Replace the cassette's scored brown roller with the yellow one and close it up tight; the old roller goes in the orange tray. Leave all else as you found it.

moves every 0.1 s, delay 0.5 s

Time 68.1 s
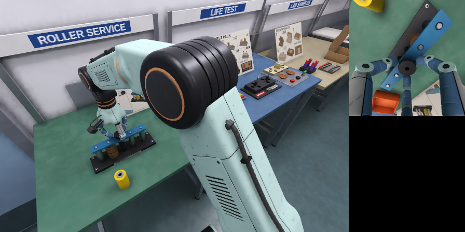C543 R446620358501600500454500589044t500470646i526515646m474515647e505529302

R500499500500556500500
R500500500500556500500
R500501500500555500500
R500500500500556500500
R500500500500555500500
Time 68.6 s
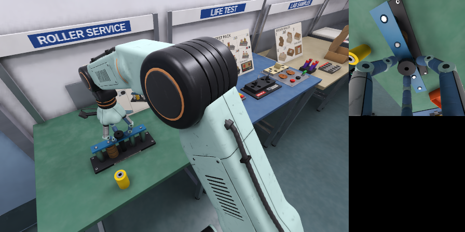C543 R446620358500600500553500585044t500470646i526515646m474515647e505529302

R500500500501555499500
R500500500501552499500
R500500499500533500500
R500500500500512500500
R500500500
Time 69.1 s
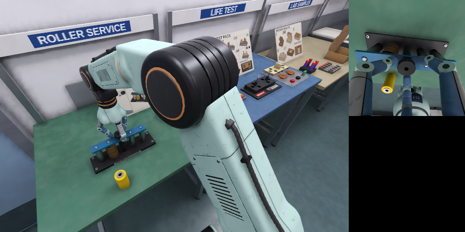C543 R446620358499600499600501507044t500470646i526515646m474515647e505529302

Rt500505500i496498500m504497500
hold
Rt500505500i496498500m504497500
Rt500505500i496497500m504497500
Rt500500501i496497500m504498500
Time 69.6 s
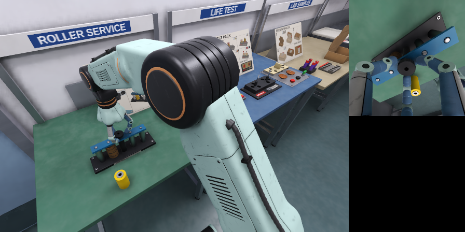C543 R446620358500600500586500449044t500470646i526515646m474515647e505529302

Rt500499500i496497500m501500500
Rt500505498i495497498m506497498
Rt500511495i489494494m512493494
Rt500511496
hold
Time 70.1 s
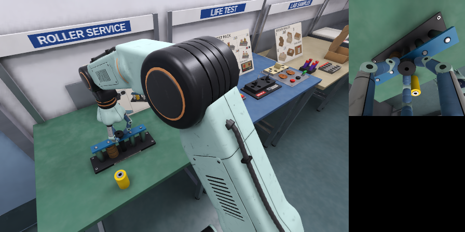C543 R446620358500600500586500450033t500476647i521512647m479512647e505529302

Rm511493495
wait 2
R500500500500477500500
R500500500500454500500
R500499500499446500500t500510496i489493495m512493494
R500499500499444500500t500511495i488492494m514492493
R500500499500444501500t500513495i486491493m516491492
R501499499500445501500i486490493
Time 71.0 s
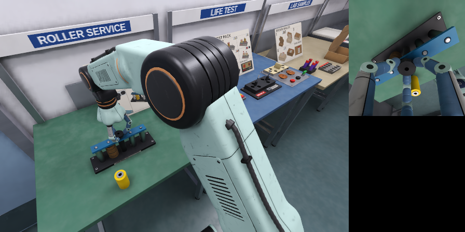C543 R446620358500600500593500462030t500477646i519512646m480511646e505529302

R501499499500445500500
R501500499500445500500
R501499499500445500500
R501499499499445500500
R501500500499444500500
